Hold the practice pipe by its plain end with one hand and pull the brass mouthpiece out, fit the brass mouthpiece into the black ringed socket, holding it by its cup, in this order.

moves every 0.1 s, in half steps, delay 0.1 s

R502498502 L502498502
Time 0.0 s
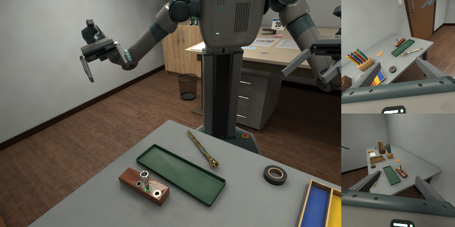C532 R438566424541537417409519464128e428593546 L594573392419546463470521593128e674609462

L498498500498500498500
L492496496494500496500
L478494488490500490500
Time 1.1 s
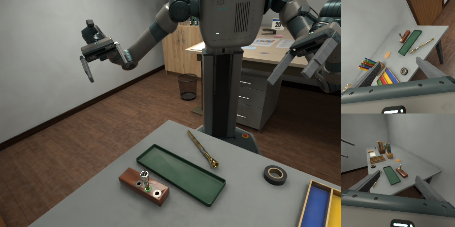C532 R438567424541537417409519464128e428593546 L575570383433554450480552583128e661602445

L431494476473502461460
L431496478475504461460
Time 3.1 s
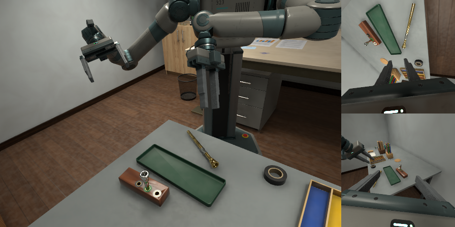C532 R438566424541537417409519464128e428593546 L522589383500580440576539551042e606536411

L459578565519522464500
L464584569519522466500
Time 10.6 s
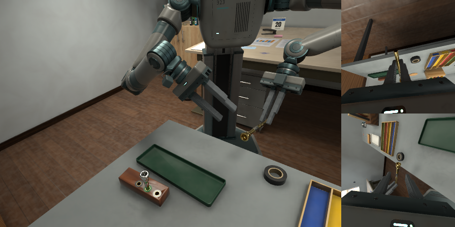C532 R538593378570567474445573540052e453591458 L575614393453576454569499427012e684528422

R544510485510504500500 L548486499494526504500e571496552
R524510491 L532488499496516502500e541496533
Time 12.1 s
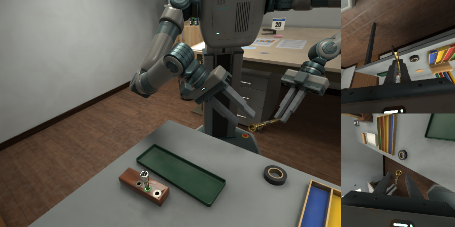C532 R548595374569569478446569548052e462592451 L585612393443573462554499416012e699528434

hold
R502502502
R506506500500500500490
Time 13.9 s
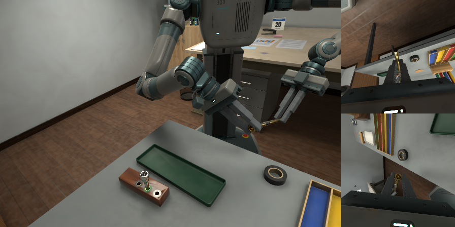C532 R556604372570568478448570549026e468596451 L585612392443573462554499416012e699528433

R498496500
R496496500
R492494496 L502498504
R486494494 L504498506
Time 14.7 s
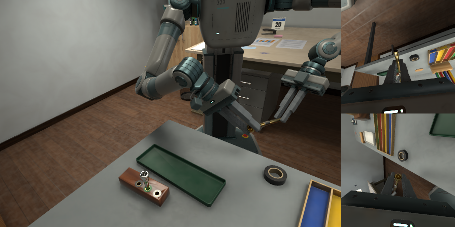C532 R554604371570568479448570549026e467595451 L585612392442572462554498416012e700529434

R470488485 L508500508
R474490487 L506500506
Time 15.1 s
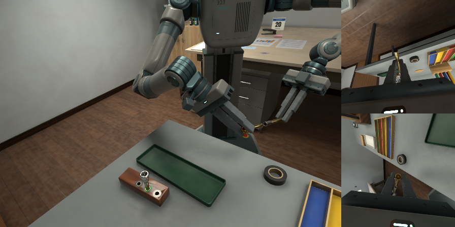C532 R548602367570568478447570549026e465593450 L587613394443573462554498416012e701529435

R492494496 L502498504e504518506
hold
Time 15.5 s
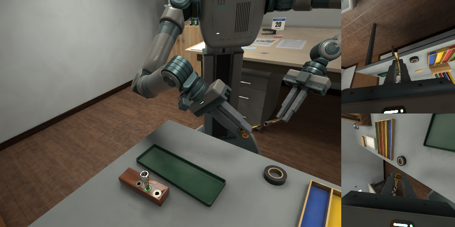C532 R546601366570568478447570549026e464592450 L588613394443573462554499416012e703531437

hold
hold
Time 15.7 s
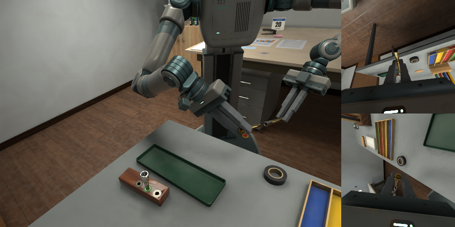C532 R546601366570568478447570549026e464592450 L588613394443573462554499416012e703531437

R492496500496498500500 L492500502500496500500
R482494498492494502500 L482500502502490498500
R466494495484490504500 L462504505502482498500
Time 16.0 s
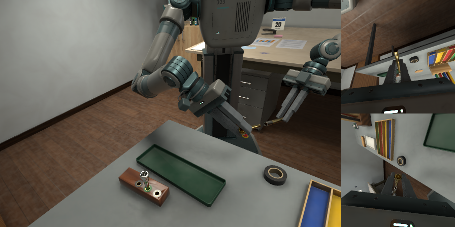C532 R546601366570568478447570548026e464592450 L588613394443573462554498416012e703531437

R452492489478486506500 L446506503504474496500
R436490485470482509500 L428510506504466496500
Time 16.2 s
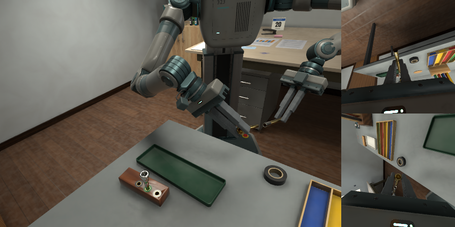C532 R544601366570568477445571545026e463591450 L585614394445574460558499419012e700533435

R426488482466478511500 L418510504506460494500
R422486482462476511500e462488513 L412512506506456494500
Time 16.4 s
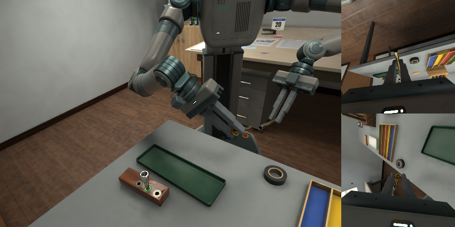C532 R539601364569568475442573536026e460590451 L580615394450575457565499424012e694538430

R420486480462476513500e464486513 L410510506506454496500
R420486482462476513500e466488515 L412512508506454496500
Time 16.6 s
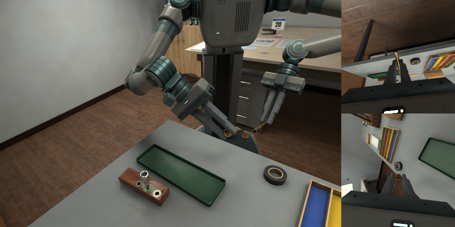C532 R533600362569567473437574524026e456588453 L573616394457577452574499433012e683543424

R420486482462476515500 L412510508506454496500
R420486482462476515500 L412512510506454496500
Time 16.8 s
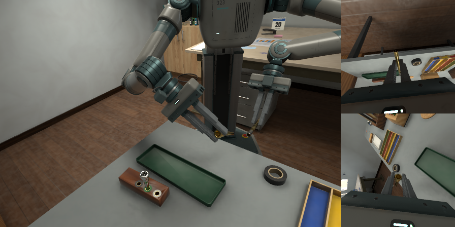C532 R526599361568567470433573511026e453588454 L565617395465578448583500444012e671547418

R420486480462476517500 L412512508506454498500
R420486480462478517500 L412512510508456498500
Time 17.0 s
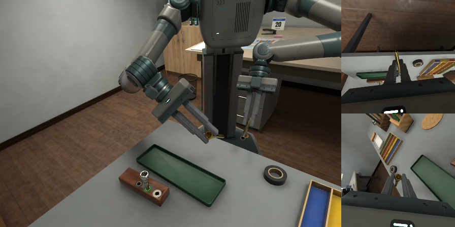C532 R519598359567566468429571498026e450586455 L557618395473580446590500455012e657551414

R422486480462478519500 L414510510508456498500
R422486480464478519500 L414512512508456498500
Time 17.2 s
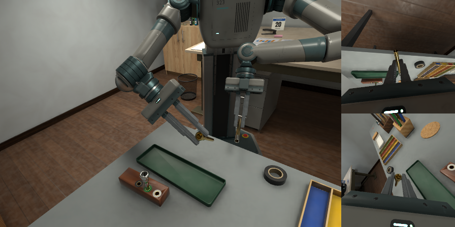C532 R512597357567566465427566485026e447584457 L550619396481581445595500468012e644554412

R424486482464476519500 L414512512508454500500
R422486480464476521500 L412512514508454500500e356504511
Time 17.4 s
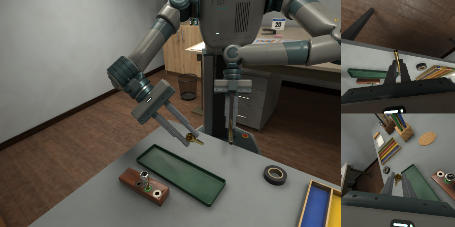C532 R505596355565565462425560474026e444583458 L542621397490583445598500481012e631557412

R424486482464478521500 L412510514508456502500e360492515
R422484480464478521500 L412508514506456502500
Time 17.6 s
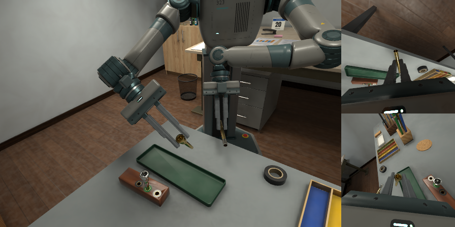C532 R498595353565565460424553462026e442581459 L535622398497585447600500494012e619559413

R422486482464478523500 L414510514508456502500
R422484480464478523500 L418516514506458504500
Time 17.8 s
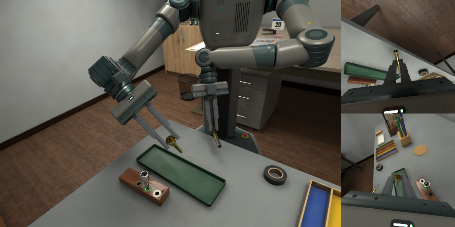C532 R491594352563565458424543452026e439579460 L527623398504586449600500507012e607557414

R422486482465478525500 L426520512506462504500
R424486482466478523500 L442528509504470504500
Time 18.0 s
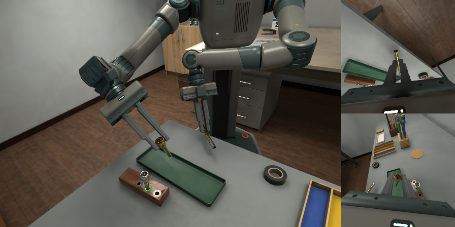C532 R484593350562564455425533443026e438577460 L520624400511587452598499521012e596559418

R426490482469480525500 L458532507502480502500
R436502483472482523500 L476534505500488502500
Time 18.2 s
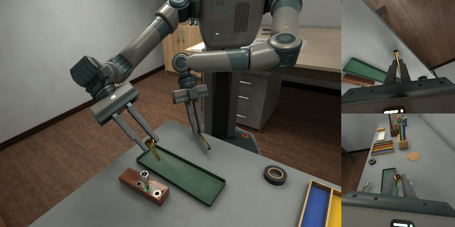C532 R478592348561564452427521435026e436576461 L514627400515588455595500531012e588560421

R448516487476484519500 L490530504
R464536493482490512500 L500520502
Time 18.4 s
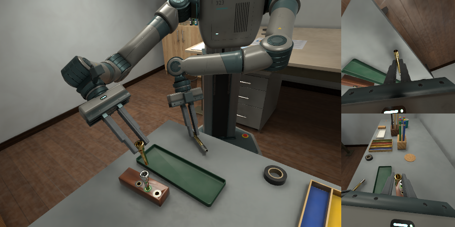C532 R471592346559564450430511430026e435574461 L511630401517588456594500535012e584562424

R478548496488494508500 L502512502500500502524
R490552500e516526500
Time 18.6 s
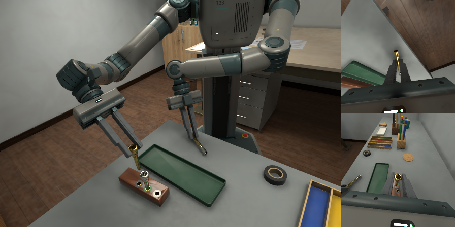C532 R468595345558563449432503426026e435574462 L511632401517588456593500536012e584563425

R498546500e518522498
R502536502
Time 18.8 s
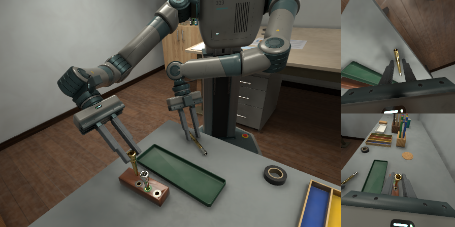C532 R466599345558563448433500426026e435576463 L511633401516588456593501536036e584563425

R502524502
R502512502 L502494502
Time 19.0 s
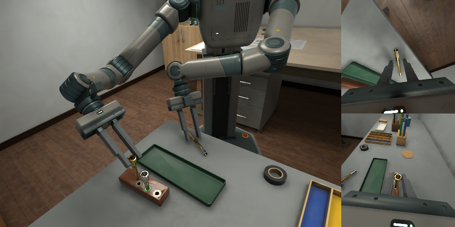C532 R466603345558563448433500426026e436578463 L511633401516588456593501536036e584563425

R502506502 L500486504
R502502502 L500472506
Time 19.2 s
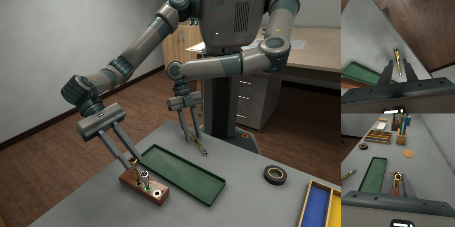C532 R466605345558563448433500426026e437579463 L511633401516588456593501536036e584563425

R502502504 L498454510500500500519
L494434518e488458490
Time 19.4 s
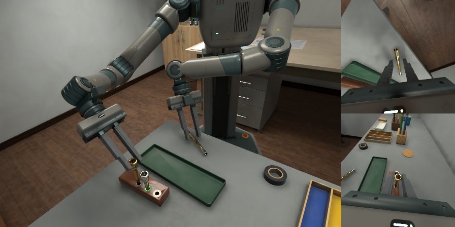C532 R466605345558563448433500426026e437579463 L511632401516588456593501536036e584562424

L493418526e484436486
L491414530e478420486
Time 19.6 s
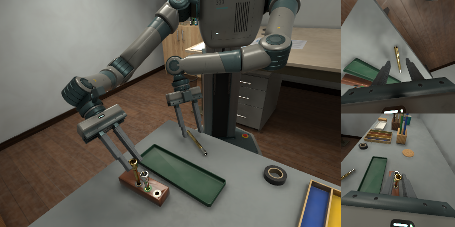C532 R466606345558563448433500426026e437579463 L510627402516588456593501536055e584560424

L493418530e480420488
L495436524e480436494
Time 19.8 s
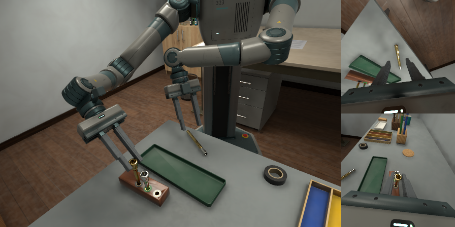C532 R466606345558563448433500426026e437579463 L509620404516588456593501536055e582553422

L496454518e488450496
L498474512
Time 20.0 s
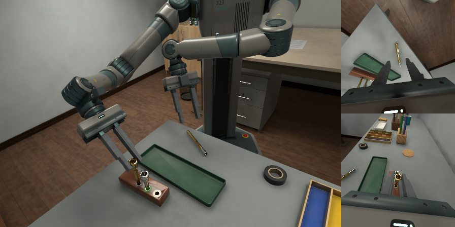C532 R466606345558563448433500426026e437579463 L508614407516588456593501536055e581547421

hold
hold
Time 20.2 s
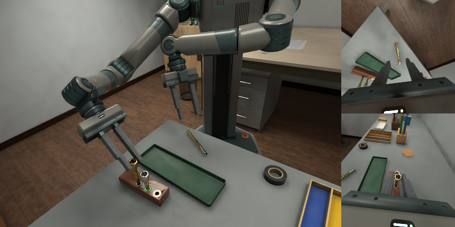C532 R466606345558563448433500426026e437579463 L508611408516588456593501536055e580543421

hold
hold
hold
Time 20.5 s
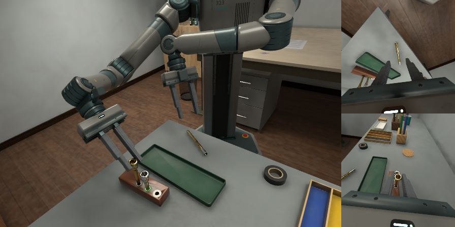C532 R466606345558563448433500426026e437579463 L508611408516588456593500536055e580543421

R504496502 L504498502
L506498502
R506496502
hold
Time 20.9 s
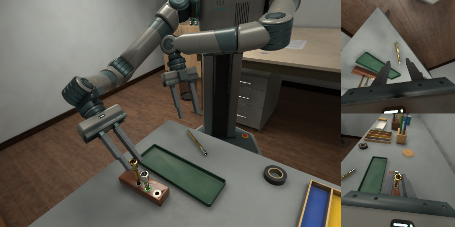C532 R466606345558563448433500426026e437579463 L508611408516588456593500536055e580543421

hold
hold
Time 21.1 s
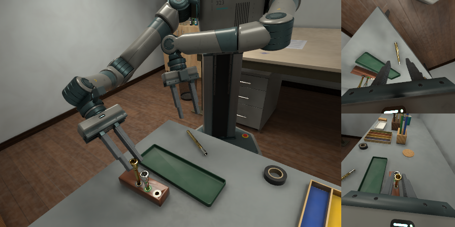C532 R467606345558563448433500426026e437579463 L508611408516588456593501536055e581543421

hold
R500498502
hold
R500502502
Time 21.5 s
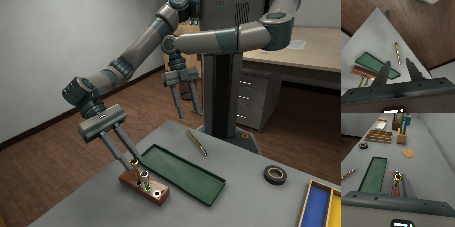C532 R466606345558563448433500426026e437580463 L508611408516588456593500536055e581543421

R502506502
R502510502
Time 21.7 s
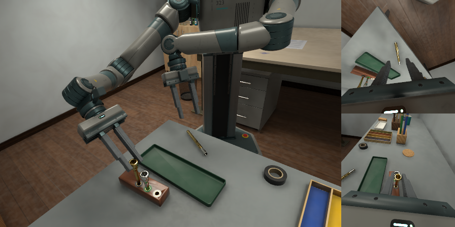C532 R466606345558563448433500426026e437580463 L508611408516588456593500536055e581543421

R502512502
R502510502
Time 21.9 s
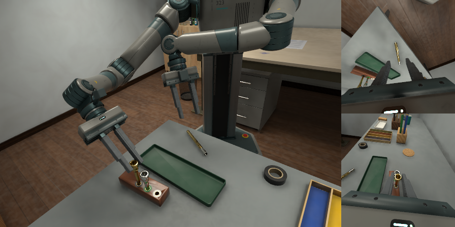C532 R466608345558563448433500426026e437580463 L508611408516588456593500536055e581543421

R502510502
R502510502
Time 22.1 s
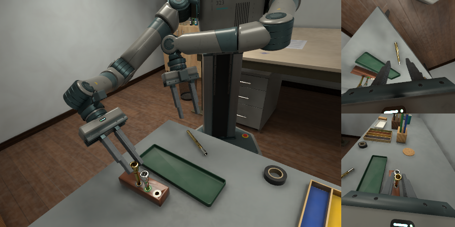C532 R466609345558563448433500426026e437580463 L508611408516588456593500536055e581543421

R502510502
R502510502
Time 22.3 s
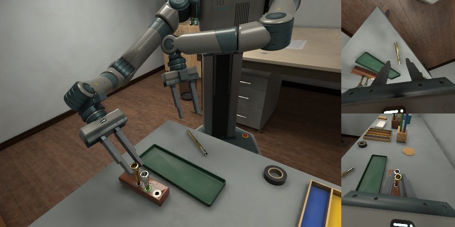C532 R466610345558563448433500426026e437581463 L508611408516588456593500536055e581543421

R502512502
R502516502 L502498500
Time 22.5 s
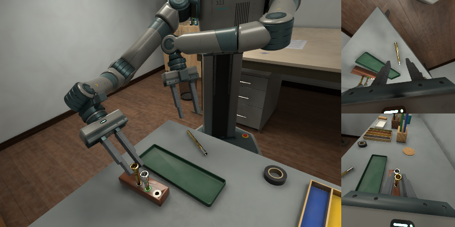C532 R466610345558563448433500426026e438581463 L509611408516588456593501536055e581543421

R502518502
R502516502
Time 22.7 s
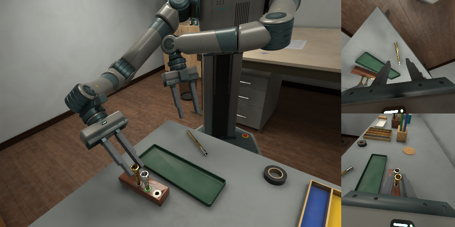C532 R466612345558563448433500426026e438581464 L509611408516588456593500536055e581543421

R502516502
R504520502
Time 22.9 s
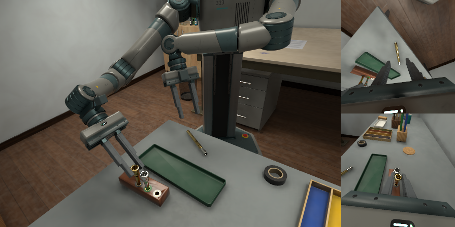C532 R466612345558562448433500426026e438582464 L509610408516588456593501536055e581543421

R504524502
R502528502
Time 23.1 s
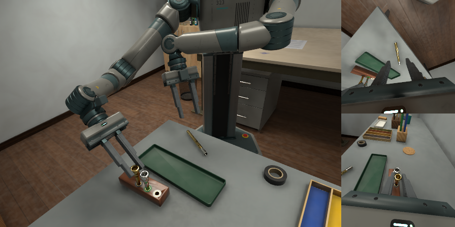C532 R466612345558562447433500426026e438582464 L509610408516588456593501536055e581543421

R502498502500500500500
R502492502502500500500
